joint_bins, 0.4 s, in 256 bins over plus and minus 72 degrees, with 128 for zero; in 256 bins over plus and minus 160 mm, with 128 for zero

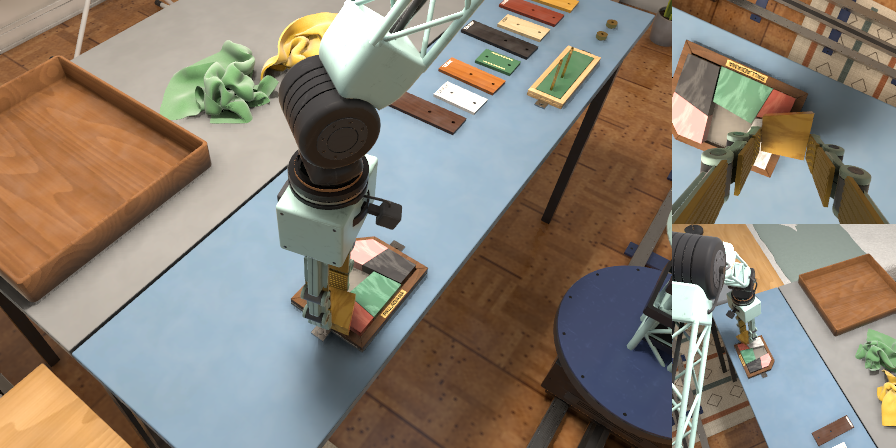R joints -56 50 93 0 37 41, 507 702 82, 0 0 -100, -26 97 0, 57. Torso joints 155. Camera 224 1064 799, 38 -51 -77, -80 -60 0

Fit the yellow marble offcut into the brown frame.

132 126 133 128 125 67 79 128
